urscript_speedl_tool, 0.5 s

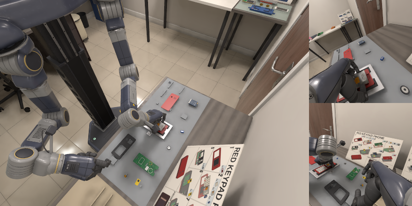R -209 600 163, 36 85 39, 90 -21 -38, 29, tips 16 16 107, 16 77 108, 6 43 74, -10 40 66, -21 40 59. L 17 718 352, 24 96 -12, -57 4 -82, 23, tips 17 -20 107, 17 -72 108, 6 -45 62, -10 -43 56, -22 -41 51. Base. Camera 736, -1 82 57, 100 2 0

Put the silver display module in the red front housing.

speedl(in_tool([0.000, 0.000, 0.000, 0.00, 0.00, 0.00]), a=5) # right
rq_move(176) # right
set_thumb([0.000, 0.000, 0.000]) # right
set_index([0.000, 0.000, 0.000]) # right
set_middle([0.000, 0.000, 0.000]) # right
set_ring([0.000, 0.000, 0.000]) # right
set_little([0.000, 0.000, 0.000]) # right
speedl(in_tool([-0.009, 0.007, 0.002, -0.03, -0.07, -0.02]), a=5) # left
rq_move(233) # left
set_thumb([0.000, 0.000, 0.000]) # left
set_index([0.000, 0.000, 0.000]) # left
set_middle([0.000, 0.000, 0.000]) # left
set_ring([0.000, 0.000, 0.000]) # left
set_little([0.000, 0.000, 0.000]) # left
set_base([0.000, 0.000, 0.000])
